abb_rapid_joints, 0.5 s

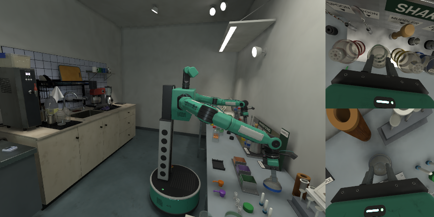R joints 92 65 -113 73 -89 59 -151, 650 -597 86, 20 -7 -98, -32 -95 0, 35. L joints 75 41 -73 88 69 -87 44, 701 255 172, 22 0 -98, 0 -100 0, 36. Torso joints 637. Base. Camera 225 -1463 605, -26 94 -20, 96 27 4
T_ROB_R: MoveAbsJ [92.2,64.8,-113.3,73.4,-89.3,59.0,-151.3], vmax, fine, tool0;
T_ROB_R: g_MoveTo 35.3;
T_ROB_L: MoveAbsJ [75.1,41.1,-73.4,87.6,69.4,-87.0,44.2], vmax, fine, tool0;
T_ROB_L: g_MoveTo 35.5;
Set_torso [636.9];
Set_base [0.0,0.0,0.0];

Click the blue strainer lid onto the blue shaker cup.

T_ROB_R: MoveAbsJ [93.6,65.5,-112.8,74.4,-89.6,60.8,-151.1], vmax, fine, tool0;
T_ROB_R: g_MoveTo 22.2;
T_ROB_L: MoveAbsJ [76.1,41.1,-72.8,87.8,70.4,-88.8,44.1], vmax, fine, tool0;
T_ROB_L: g_MoveTo 22.2;
Set_base [0.1,0.2,0.0];
